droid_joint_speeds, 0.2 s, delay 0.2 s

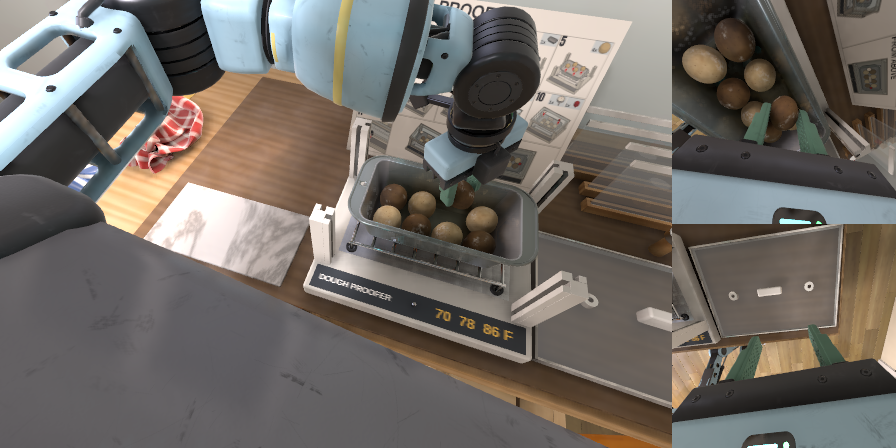R joints 108 77 -68 114 93 -100 26, 432 -411 214, 10 2 -100, 18 -98 0, 66. L joints 120 13 -95 92 87 -75 130, 516 -24 144, 17 -15 -97, 75 -62 22, 37. Torso joints 427. Base. Head 24 57. Camera 167 29 503, 50 22 -84, 40 -91 0

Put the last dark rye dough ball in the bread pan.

[0.00, 0.00, 0.00, 0.00, 0.00, 0.00, 0.00, 0.40, -0.06, 0.00, -0.03, 0.00, -0.06, 0.04, 0.02, 0.68, 0.000, 0.000, 0.000, 0.00, 0.00, 0.00]
